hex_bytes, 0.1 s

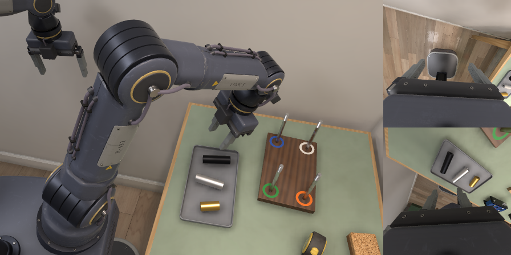R 81 666 496, -32 95 -2, 44 13 -89, 48. L -352 634 697, 0 100 0, 100 0 -7, 110. Camera 827, 1 79 62, 100 -2 0

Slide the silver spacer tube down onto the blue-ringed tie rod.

7F884A8468457CF8E6903800800800800800800000
